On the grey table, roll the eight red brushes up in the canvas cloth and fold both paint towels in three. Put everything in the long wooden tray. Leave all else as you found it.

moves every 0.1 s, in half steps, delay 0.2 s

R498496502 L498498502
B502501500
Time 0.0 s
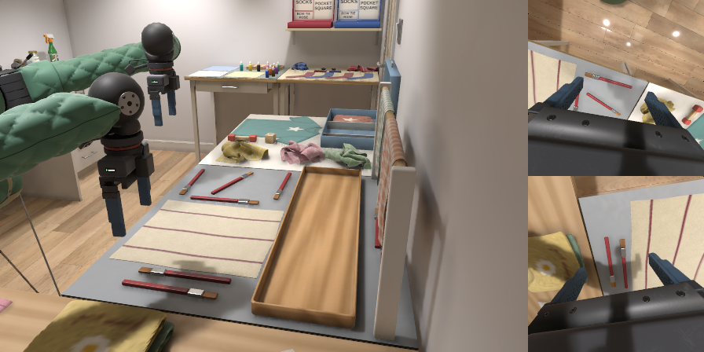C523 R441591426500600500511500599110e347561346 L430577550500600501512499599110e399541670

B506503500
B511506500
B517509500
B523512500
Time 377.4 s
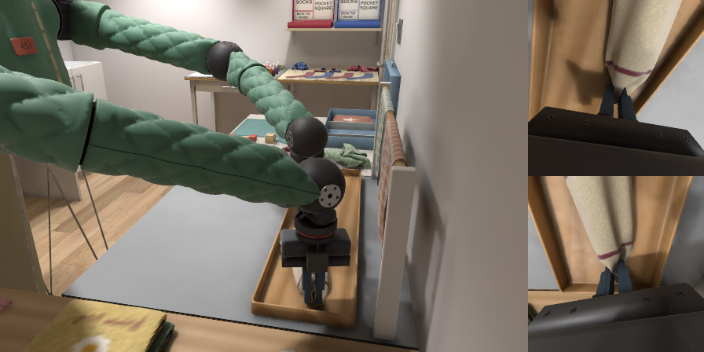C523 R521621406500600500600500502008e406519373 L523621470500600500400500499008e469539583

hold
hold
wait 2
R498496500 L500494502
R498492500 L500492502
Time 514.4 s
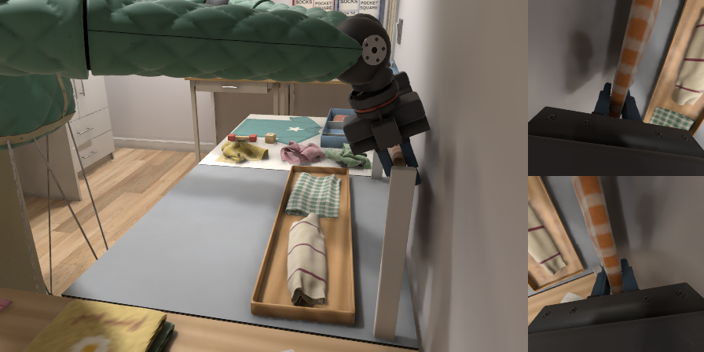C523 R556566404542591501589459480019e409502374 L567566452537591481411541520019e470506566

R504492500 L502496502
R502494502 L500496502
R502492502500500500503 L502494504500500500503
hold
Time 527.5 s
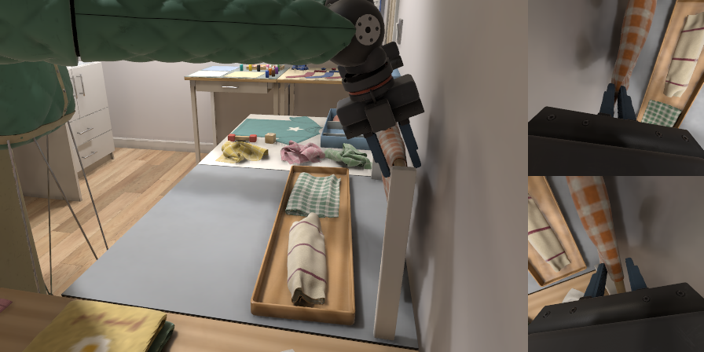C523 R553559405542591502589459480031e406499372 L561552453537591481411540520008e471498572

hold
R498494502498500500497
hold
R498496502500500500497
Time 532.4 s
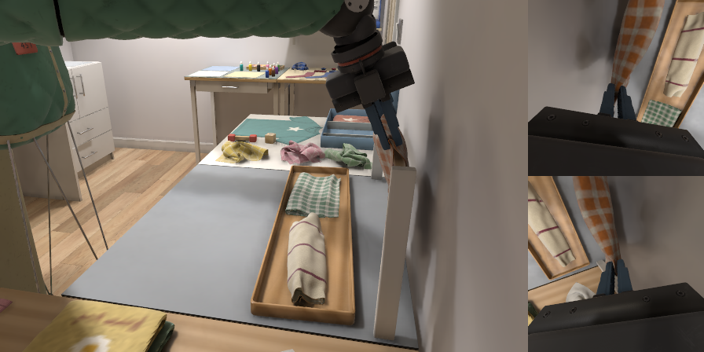C523 R549550406542591501589459480007e403495370 L561552454537591481411540520008e471498572

R488460504502500502500e516488512 L486454506500500502500
R486448506 L482444506
R484440506500500504497 L482436508500500504500
R484440506500500504500 L482436506500500506500
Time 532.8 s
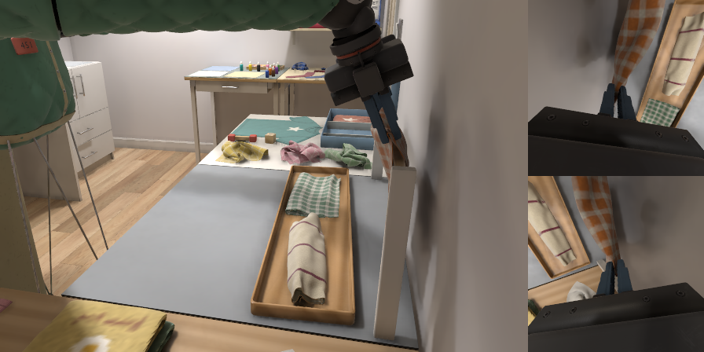C523 R548545406541591502590460480004e402492370 L559547454536591481410540520008e471494574

R486440506502500506500 L482438506500502506500
R486440506502500506507 L484438506502500506500
R484436506500500506500 L484436508502500506500
R482434506500500506500 L482434506502500506500
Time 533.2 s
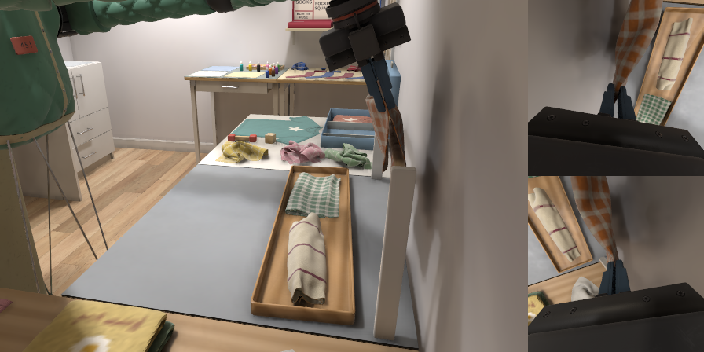C523 R545533406538593503591463480003e401488370 L556534455533593481409537520008e470487574

R480432508502500508500 L480432508502500506500
R478432510502500508500 L478434508502500506500
R476436510502500506500 L478436510500500506500
R476436510500500506500e514476516 L476434512500500506500
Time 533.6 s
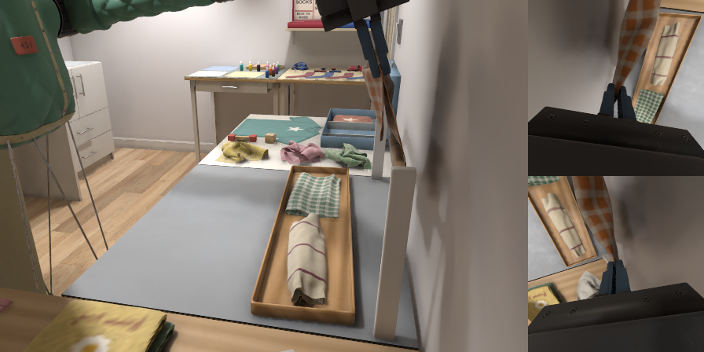C523 R542520407534594503592468479003e401483371 L553522456529594483408532521008e469481574

R474436514500500506500 L474438514502500506500
R474438518500500506500 L472440516502500506500
R470452518 L470450520
R468466522502500504500 L468466522500500504500
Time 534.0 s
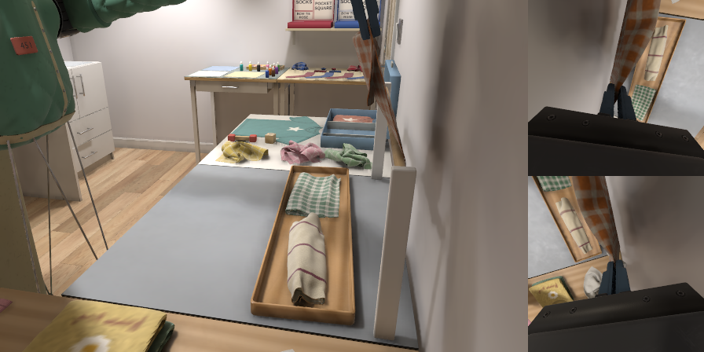C523 R537508409530595504594472479003e400477372 L548509457525595484406528521008e468475575

R466482530502500504500 L466484530500500504500
R466494540502500504500 L464494540500500506500
R464502552500500504500 L464504554
R464504564500498504500 L462506562502500504500
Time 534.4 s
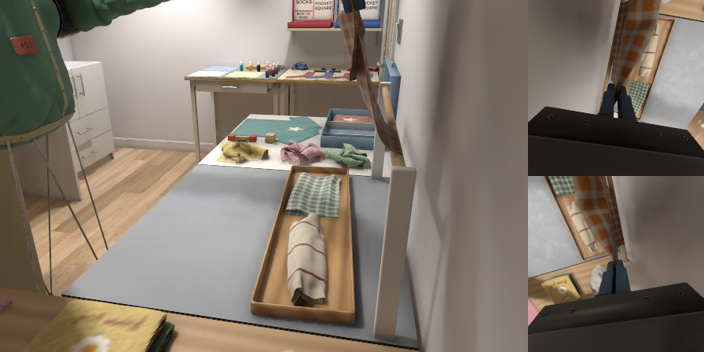C523 R531503414527596505594474479003e398476371 L542504462523596484406526521008e469472584

R466504568500498504500 L464506568502498504500
R470508568e520502512 L466508568500498504500
R476512566502500504500e522502514 L474512566500500504500
R482516564e528502518 L480516564500500504500
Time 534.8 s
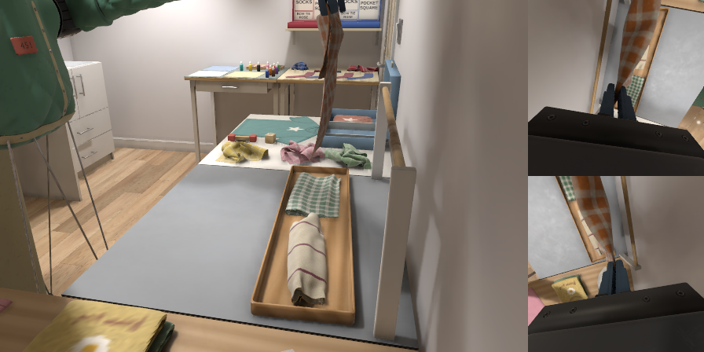C523 R524504426525597505595477479003e398475370 L535505475521597485405523520008e470473600

R484522564 L484522564
R486526566500498502500 L486528566
R488532568 L488532568502500504500
R490536570 L488536570
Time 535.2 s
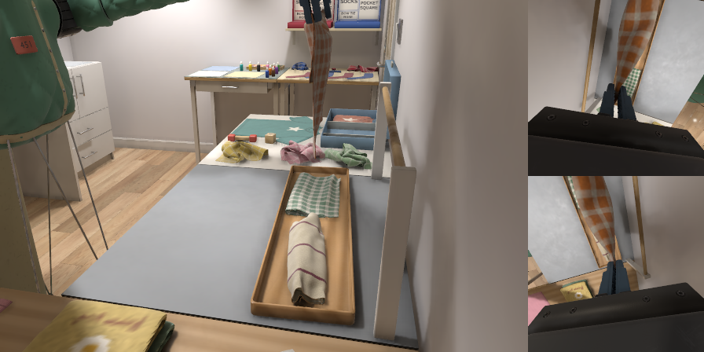C523 R521509439524597506595478479003e400475372 L531510487519597485405522520008e470476614

R490540570500500502500 L490540570
R492540568e538512526 L490542570
R492542566e540512528 L492542568500498502500
R492542566502500502500e540514528 L492544566
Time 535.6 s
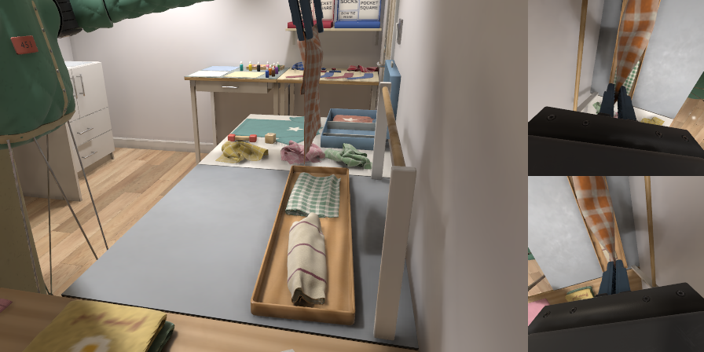C523 R519517453522597506596479480003e406477376 L530518501518597485404521520008e469481627

R492542564 L492542562500500502500
R494542562 L490542562
R492544564500498500500 L492544564500500502500
R492546566500498502500 L492546566
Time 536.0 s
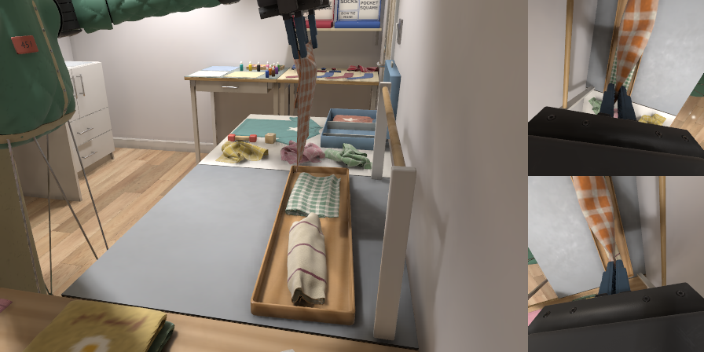C523 R518527466521598506596481480003e411479380 L528528514517598486404519520008e467487640

R492546566 L490548566500500504500
R494548566 L490550566
R494550562 L492550562500498502500
R494548558500498502500e542518538 L492548558e486528536
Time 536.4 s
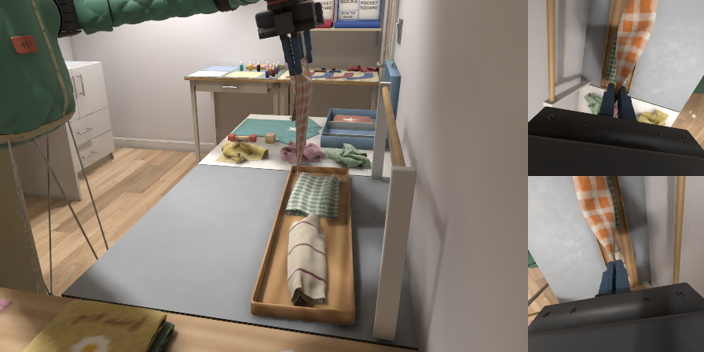C523 R517537479520598506596482481003e418482385 L527538527515598486404518520008e464493652

R494542548 L494542546
R494536538 L494534536
R494532524 L496532526
R496528518 L496528518
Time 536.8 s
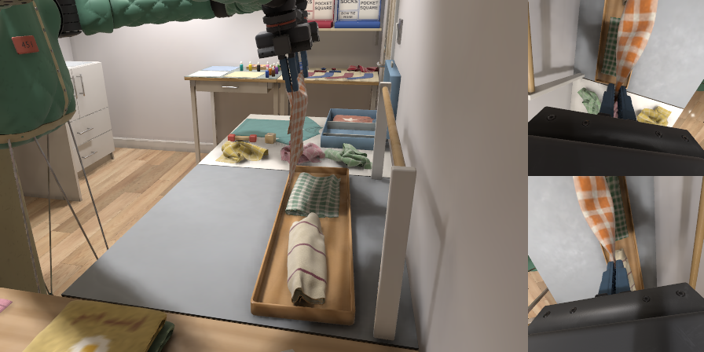C523 R517547490519598506597483481003e424485390 L526548538515598486403518519008e460497660

R498526514 L496528516
R496524514 L496524514
R496520512 L496522512
R496516510 L496516508
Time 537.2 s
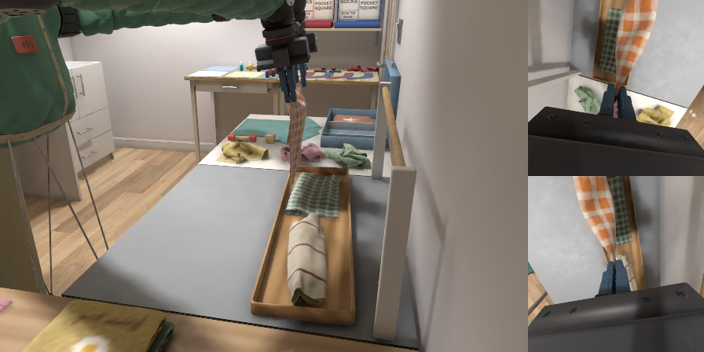C523 R516554494519598507597483481003e426488392 L526555542515598486403517519008e459501664

R498512506 L496512506
R498506504 L498506504
R498500502
L498498500
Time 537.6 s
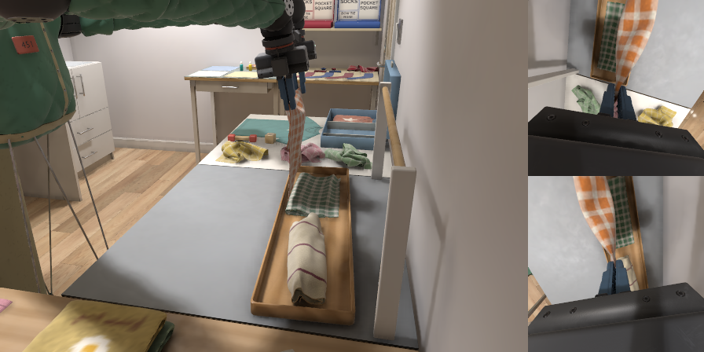C523 R516557495519598507597482481003e427489393 L525558544515598486403517519008e458502665

hold
hold
hold
hold
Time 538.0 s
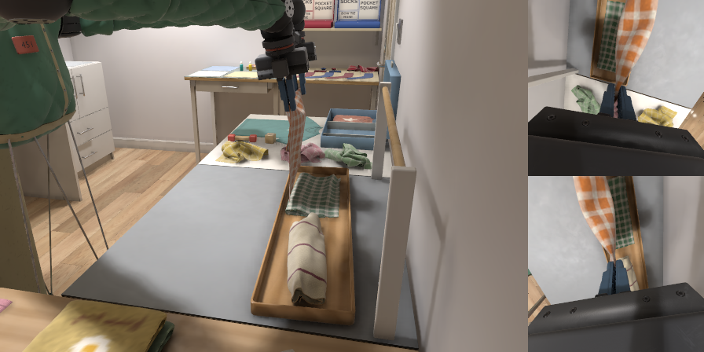C523 R516557496519598507597482481003e427489393 L525559544515598486403517519008e458502665

R496498498 L496496498
hold
hold
R498498500
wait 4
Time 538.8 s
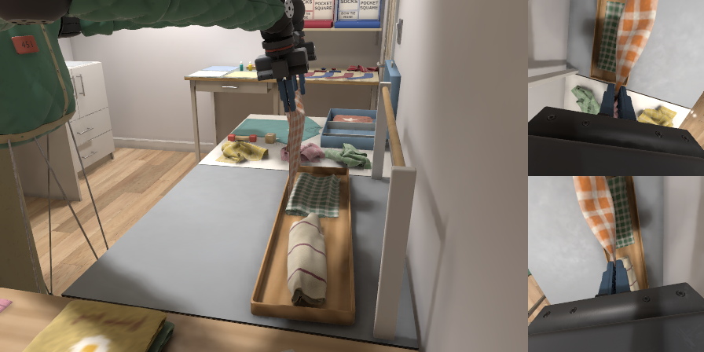C523 R516558495519598507597482481003e427489393 L525559544515598486403517519008e458502665

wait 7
R494500502 L494500500
R490504502 L490506502
R488510502 L488510502
R488512502 L490512502
R494514500 L496512500
R504514498500500498500 L504514500
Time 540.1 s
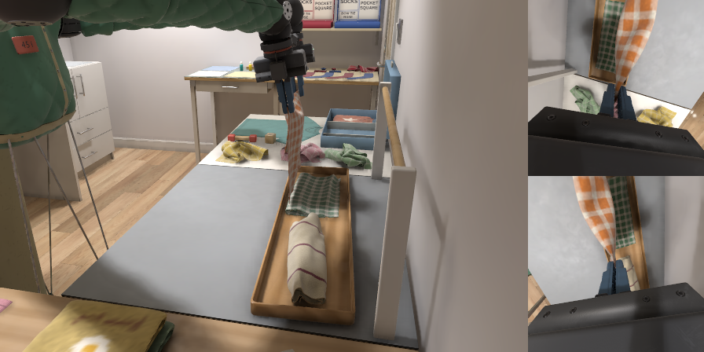C523 R514560496519598507597482481003e426490392 L524561544515598486403517519008e458504665

R512514496 L510514498500500498500
R516514496498500496500 L514516496
R516516496 L516516496500500496500
R516516496500500496500 L516516496
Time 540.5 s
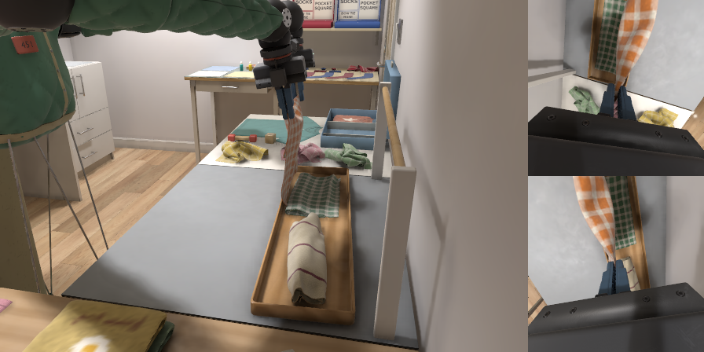C523 R516563495520598507597482481003e427492393 L525564544516598486403518519008e459505664

R518518496500500496500 L518516496498500496500
R520518496e518514520 L520518494498500496500
R522520496498500496500 L522520494500500496500e512512476
R522518494 L522520494500500496500
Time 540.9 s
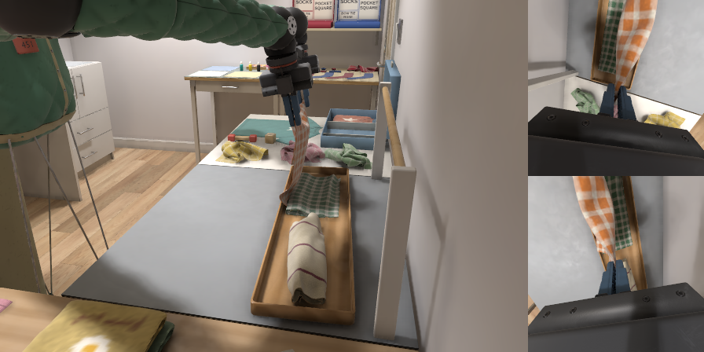C523 R520567494522597506596479482003e429494394 L529568543518597485404520519008e459508663

R522520494500500496500 L524518494498500496500
R522520494500500494500 L522520496498500496500
R524522494 L522522496500500494500
R524522494498500494500 L524522494500500494500
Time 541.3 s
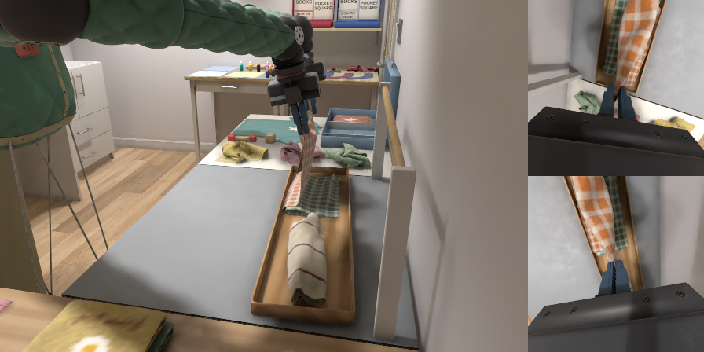C523 R526572493525597506596477482003e430497396 L535573542520597484404523519008e461509660

R524522494498500494500e518516520 L526524494498500494500
R524524494498500494500 L524524494498500494500
R524522494500500494500 L522522496498500494500
R522524496500500494500 L522524494500500494500
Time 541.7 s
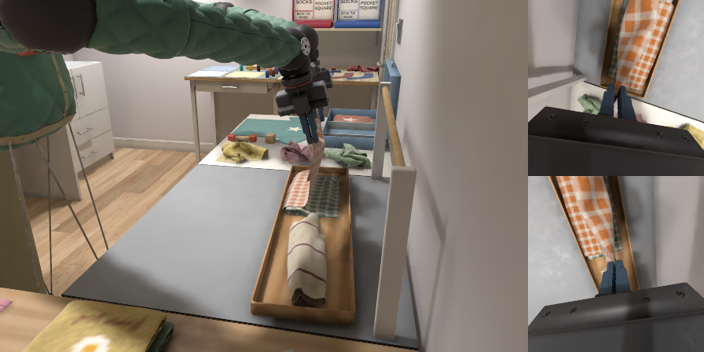C523 R531577492528596504595473482003e432499397 L540578540523596484405526518008e462511658

R524520494498500494500 L524522494498500494500
R524522494498500494500 L524524494498500494500
R524524494498500492500 L524526494498500492500
R526522494498500492500 L526524494498500492500
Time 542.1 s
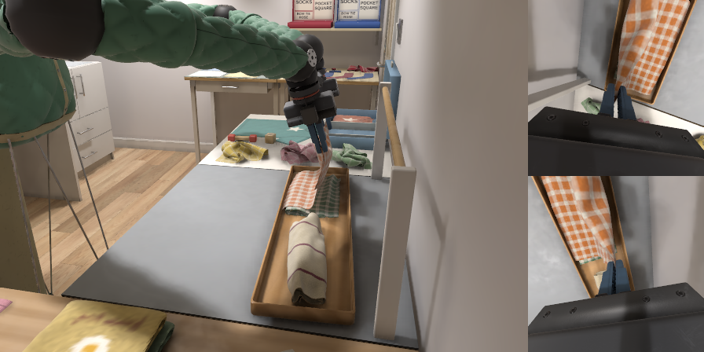C523 R536583491532595504594469482003e433502399 L546584539527595483406530518008e463515655

R524520496498500492500 L524522494498500492500
R520520496498500492500 L520520496498500492500
R514516496 L516516496
R510508496500500496500 L510508498500500496500
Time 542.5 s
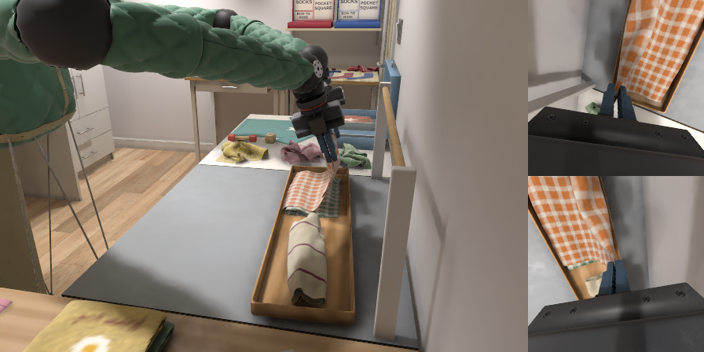C523 R543589489537593502592464483003e434505401 L552590538533593482408536518008e464518653

L502502498
hold
L498496500
hold
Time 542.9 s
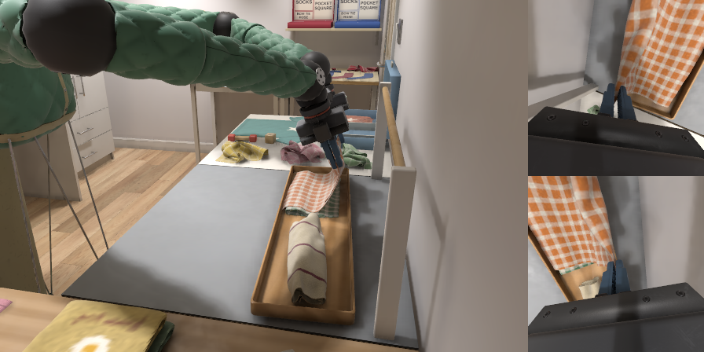C523 R544590489539592502591462483003e435506401 L553592538534592482409537518008e464519652

hold
R496498502498500494500 L496498502498500494500
R494500502496500488500 L492498502498500488500
R488500504496500480500 L488500504496500482500
R486500506494500474500e500508498 L484500506494500476500
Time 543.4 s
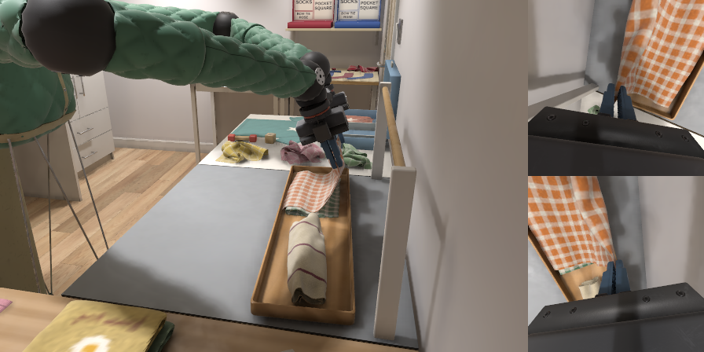C523 R544590489541591502590460483003e434506401 L553592538536591481410540517008e463519653

R482502506494500474500 L482504508494500474500
R482502508494500474500 L482504506494500474500
R482504506496500476500 L484502504494500476500
R482506504496500480500 L482506502494500480500
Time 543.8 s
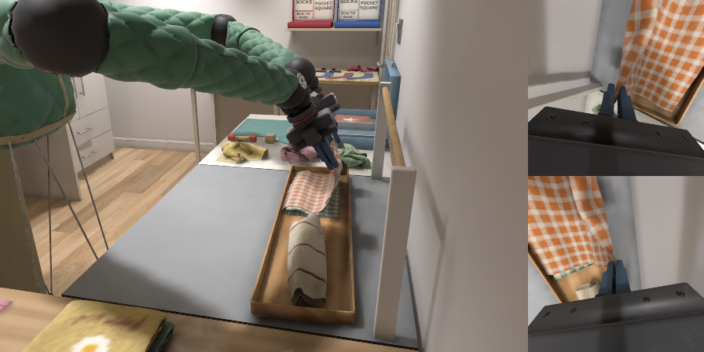C523 R541591490556583498582445485003e432507398 L550593539551583478418555516008e460523660

R482508502496500482500 L480506502496500480500
R480508504496500482500 L478508504496500482500e490522510
R478510506496500484500 L478508504496500486500
R478508504496500488500 L478508504498500488500
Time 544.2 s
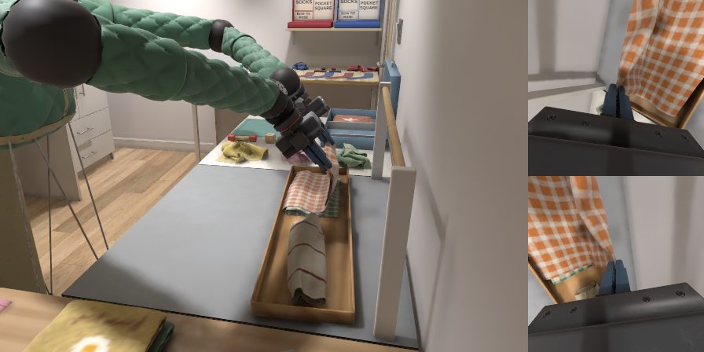C523 R538593491567574496573433486003e430511395 L547594539563574475427567514003e457527665

R478512504498500492500 L478512504
R480514504 L480510504498500496500
R480516504 L480512504
R480514504500500498500 L480516504500500498500
